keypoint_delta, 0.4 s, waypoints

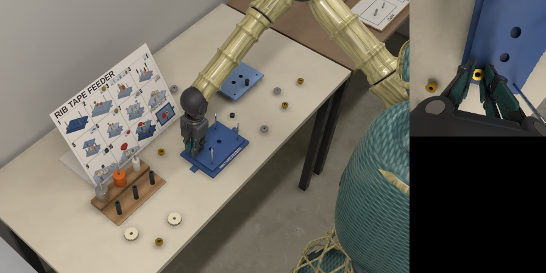R -29 1441 1109, -1 100 0, 76 0 -65, 20. Base. Camera 1486, 0 78 63, 100 0 0

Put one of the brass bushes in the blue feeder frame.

R499503499509500494494500507 B500500500
